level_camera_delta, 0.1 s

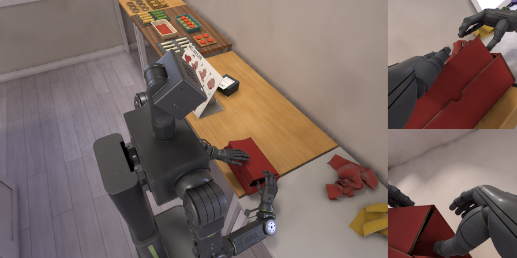R 315 937 503, -6 21 98, 31 -93 22, 56, tips 12 5 104, 18 73 106, 3 74 105, -10 74 103, -22 73 92. L 194 962 577, 44 89 -10, -90 43 -8, 25, tips 46 -87 63, 22 -120 82, 3 -129 85, -15 -122 82, -34 -104 71. Base. Camera 1884, 1 77 64, 100 -1 0

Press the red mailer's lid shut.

R497495510500501501499t500501500i500500500m500500500r500500500l499503499 L500500500500500500501t500500500i500500500m500499500r500500500l500500500
